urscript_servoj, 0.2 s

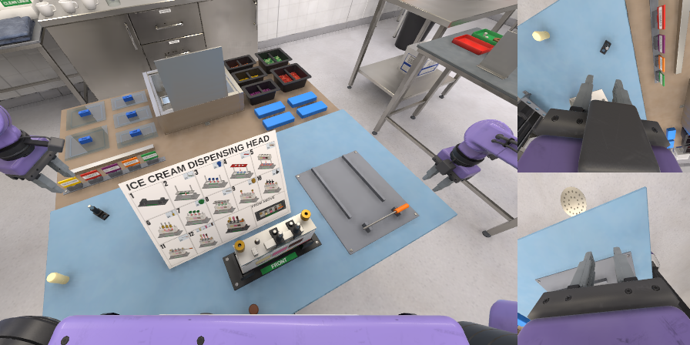R joints 101 68 54 65 -51 -82 -91, 508 -576 91, 0 0 -100, -96 -30 0, 36. L joints 149 90 35 98 -51 -115 129, 431 520 214, -1 -1 -100, 99 -11 -1, 38. Torso joints 814. Base. Head 0 55. Camera 122 0 694, 58 0 -82, 0 -100 0
servoj([1.7684, 1.1941, 0.9415, 1.1354, -0.8947, -1.4272, -1.5935]) # right
rq_move(157) # right
servoj([2.5944, 1.5791, 0.6042, 1.7017, -0.8911, -2.0042, 2.2508]) # left
rq_move(151) # left
set_torso([0.814])
set_base([0.000, 0.000, 0.0000])
set_head([0.0008, 0.9581])

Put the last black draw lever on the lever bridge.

servoj([2.4858, 1.5414, 0.5041, 1.6208, -1.0310, -1.7016, 2.0766]) # left
set_base([0.000, 0.000, -0.0003])
set_head([0.0013, 0.9554])
